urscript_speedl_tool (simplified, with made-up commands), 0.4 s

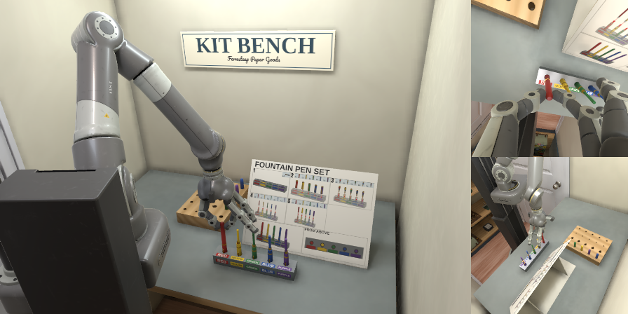R -89 724 958, 6 100 -2, 99 -7 -14, 8, tips 0 -18 175, 30 96 176, 0 14 178, -30 106 171. Base. Camera 875, -3 45 89, 100 6 0

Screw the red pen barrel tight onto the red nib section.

speedl(in_tool([-0.001, 0.001, -0.001, 0.02, -0.13, 2.09]), a=5)
rq_move(255)
set_thumb([0.000, 0.000, 0.000])
set_index([0.000, -0.003, 0.000])
set_middle([0.000, 0.000, 0.000])
set_ring([0.000, 0.000, 0.000])
set_base([0.000, 0.000, 0.000])
